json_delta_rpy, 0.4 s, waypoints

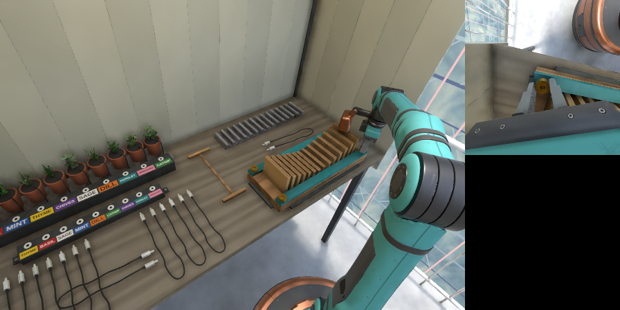R 521 -402 72, 0 0 -100, -64 77 0, 27. Base. Camera -26 397 805, 66 -27 -70, -36 -93 3

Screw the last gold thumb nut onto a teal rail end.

{"arm": {"position": {"x": 0.2, "y": 0.1, "z": -4.8}, "grip": 0.00}, "base": {"forward": 0.1, "left": 0.1, "turn_left": 0.0}}
